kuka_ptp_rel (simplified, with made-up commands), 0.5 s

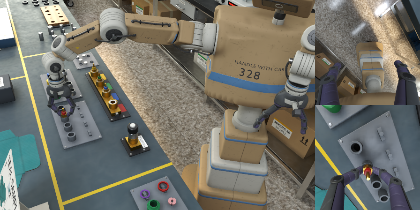R joints -52 118 -54 55 29 49 34, 184 -768 38, -1 0 -100, -11 99 0, 16, tips 0 -16 145, 0 17 146. L joints 121 -2 -89 105 -81 29 -70, 282 31 193, 0 0 -100, 0 -100 0, 126, tips 0 75 146, 0 -74 147. Torso joints 501. Base. Camera 1032 -276 828, -77 -10 -63, -15 99 4

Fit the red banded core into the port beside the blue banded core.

R: PTP_REL {A1 6.37, A2 3.05, A3 -7.28, A4 3.42, A5 2.99, A6 0.31, A7 -2.92}
R: GRIP(1.7)
L: PTP_REL {A1 -0.02, A2 0.08, A3 0.01, A4 0.09, A5 0.01, A6 -0.02, A7 0.02}
